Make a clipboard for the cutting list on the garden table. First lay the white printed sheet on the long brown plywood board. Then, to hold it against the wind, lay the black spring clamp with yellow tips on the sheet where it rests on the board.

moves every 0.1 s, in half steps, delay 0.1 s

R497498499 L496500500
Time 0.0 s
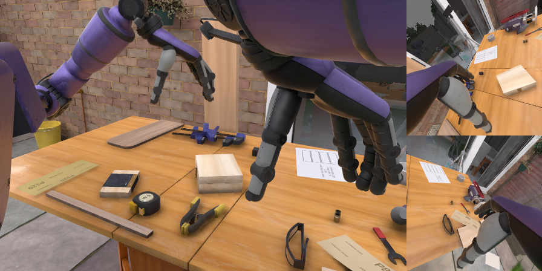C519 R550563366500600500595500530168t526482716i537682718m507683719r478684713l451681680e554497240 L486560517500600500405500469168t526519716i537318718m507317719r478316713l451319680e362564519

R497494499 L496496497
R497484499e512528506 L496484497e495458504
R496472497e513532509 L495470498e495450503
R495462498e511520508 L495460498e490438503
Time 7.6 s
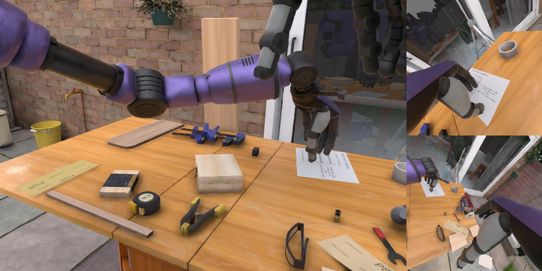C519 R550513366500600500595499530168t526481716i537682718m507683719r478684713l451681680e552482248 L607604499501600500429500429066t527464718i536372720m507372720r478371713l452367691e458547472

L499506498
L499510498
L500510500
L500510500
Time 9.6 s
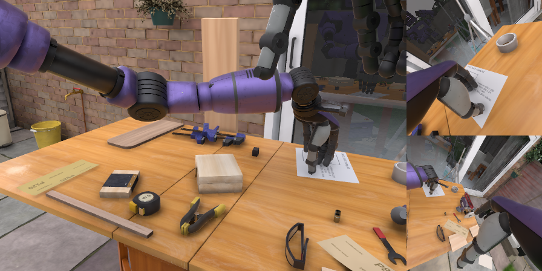C519 R550513366501600500595499530168t526481716i537682718m507683719r478684713l451681680e552482248 L609616500500600501430500429066t526464718i536372720m507372720r478371713l452367691e459549470

L497514499
R500500500 L496498500
Li501499500
R497498499 L497498499
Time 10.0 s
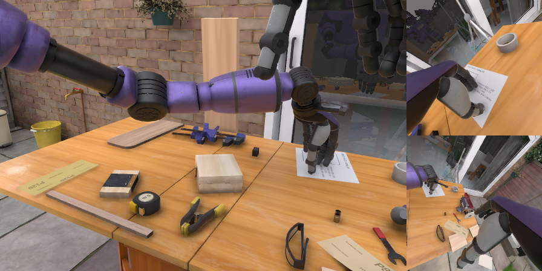C519 R550514366501600500595499530168t526481716i537682718m507683719r478684713l451681680e552482248 L609616500500600500430500429066t526464718i536372720m507372720r478371713l452367691e460549469

hold
hold
hold
L497502499
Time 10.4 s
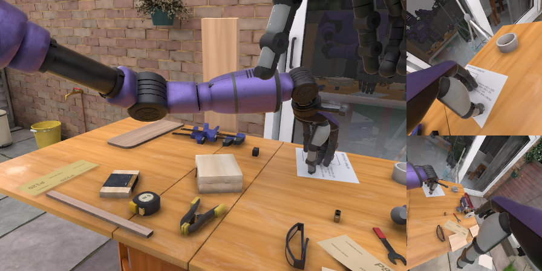C519 R550513366501600500595499530168t526481716i537682718m507683719r478684713l451681680e552482248 L609616500500600501430500429066t526464718i537372719m507372720r478371713l452367691e459549469

L497504499
Li499500500
hold
hold
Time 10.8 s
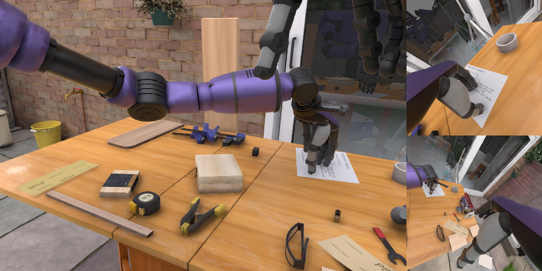C519 R550513365501600500595499530168t526481716i537682718m507683719r478684713l451681680e552482248 L609616500500600500430500429066t526464718i537372719m507372720r478371713l452367691e460549469

hold
L497506499t500495500i500505500m500506500r500505500l500504500
hold
Li500505500m500506500r500505500l500504500
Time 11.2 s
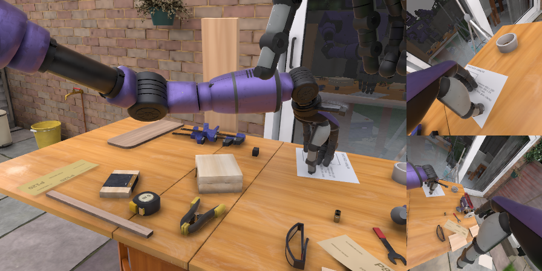C519 R550513365501600500595499530168t526481716i537682718m507683719r478684713l451681680e552482248 L609616500500600500430500429063t526464718i536374719m507375720r478374713l452370691e460549469

L496508500t500495500i500505500m500506500r500505500l500504500
Li500505500m500506500r500505500l500505500
Lt500494500i500506500m500506500r500505500l500505500
Lt500493500i500506500m500506500r500505500l500505500
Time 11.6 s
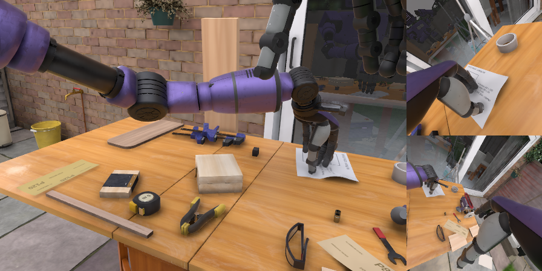C519 R550513365501600500595499530168t526481716i537682718m507683719r478684713l451681680e552482248 L609616500500600500430500429054t526461718i536379720m507383720r478380713l452376691e460549469

Lt500493500i500506500m500506500r500505500l500505500
Lt500492499i500506499m500506499r500505500l500505500
Lt500491499i500506500m500506500r500505500l500505500
Lt500491499i500505500m500505500r500505500l500506500
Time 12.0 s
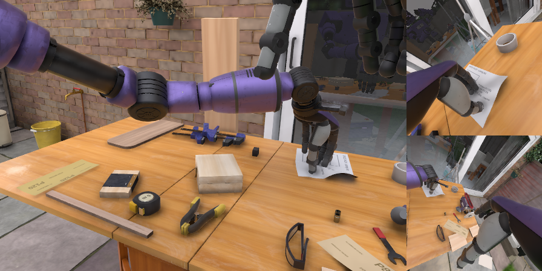C519 R550513365501600500595499530168t526481716i537682718m507683719r478684713l451681680e552482248 L609616500499600500430499429043t526458718i536387719m507391719r478387713l452382691e460549469

Li500505500m500505500r500505500l500506500
Lt501494500i500506500m500506500r500505500l500506500
Lt500493500m500506500r500505500l500506500
L497508499t500492500i500506500m500506500r500505500l500506500
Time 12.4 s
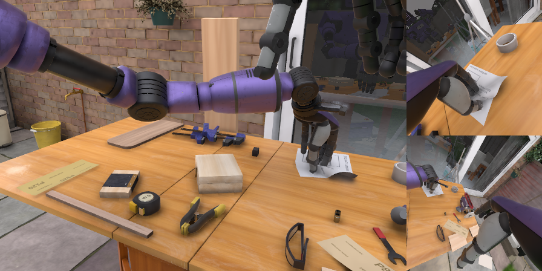C519 R550513365501600500595499530168t526481716i537682718m507683719r478684713l451681680e552482248 L609616500500600500430500429030t526452718i536393720m507398720r478394713l452390691e460549469

Lt500491499i500506500m500506499r500505500l500506500
Lt501490499i500506500m500506500r500505500l500506500
L496508502t501490499i500506500m500506500r500505500l500506500
Lt501492500i500506500m500505500r500505500l500506500
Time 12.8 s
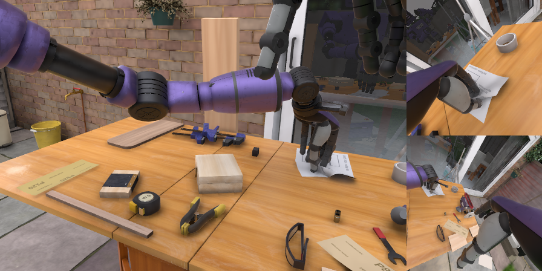C519 R550513365501600500595499530168t526481716i537682718m507683719r478684713l451681680e552482248 L609616500499600500430499429016t526445718i536400720m507405720r478400713l451398691e460549469

Lt500493499i500507499m500506499r500505500l500506500
Lt500492499i500507499m500505499r500505500l500506500
Lt500492499i500506500r500505500l501505500
Lt500492499i500505500r500505500
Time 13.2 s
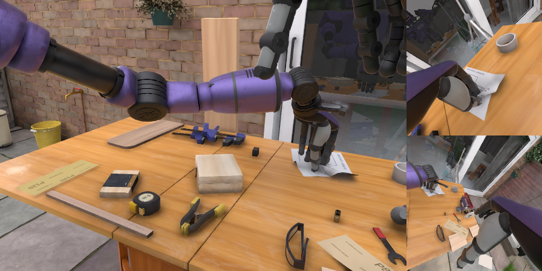C519 R550513365501600500595499530168t526481716i537682718m507683719r478684713l451681680e552482248 L609616499500600500430500429003t526439718i536409719m507411719r478407713l451406692e460549469

Lt500491499r500504500
L498506501t500491499
Lt500491499
Lt500493498i500503499
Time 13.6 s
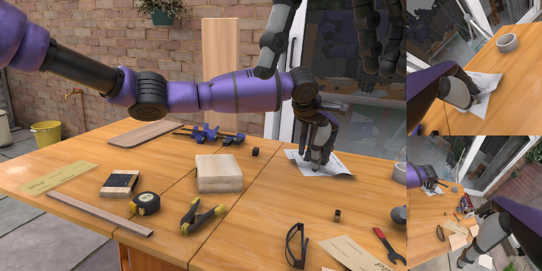C519 R550513365501600500595499530168t526481716i537682718m507683719r478684713l451681680e552482248 L609616500499600500430500429000t527436719i537411720m507411719r478411713l452408692e460549469

Lt500489496i500505498m500503499
Lt501486496i500507498m500504499
hold
hold
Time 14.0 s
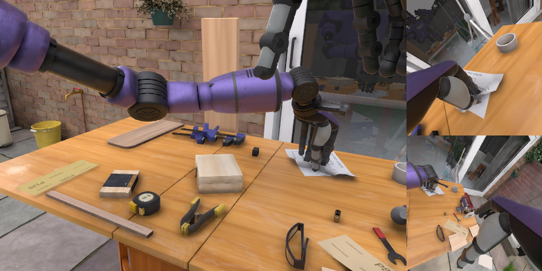C519 R550513365501600500595499530168t526481716i537682718m507683719r478684713l451681680e552482248 L609616500500600500430500429000t527434718i537411720m507413719r478412713l452408692e460549469

L496508500
hold
hold
L496486500
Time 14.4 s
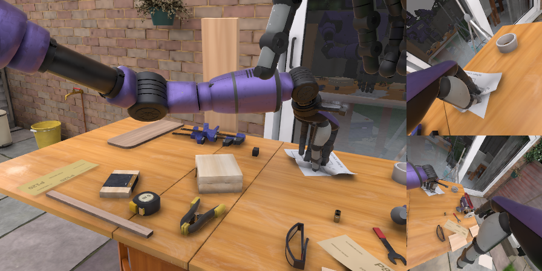C519 R550513365501600500595499530168t526481716i537682718m507683719r478684713l451681680e552482248 L609616500500600500430500429000t527434719i538411720m507413719r478412713l452408692e460549469

L496470500
L495446503
L485430505
L473414513
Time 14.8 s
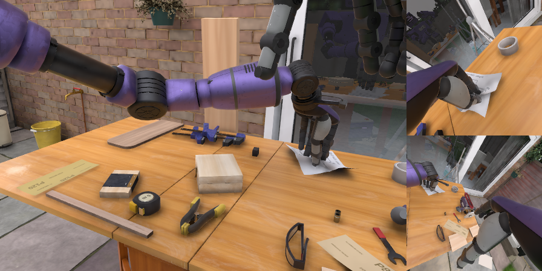C519 R550513365500600500595500530168t526481716i537682718m507683719r478684713l451681680e552482248 L608608500500600501430501429000t527434719i538411720m507413719r478412713l452408692e459548471

L460412519
L449416527e492470529
L442424528
L445432529
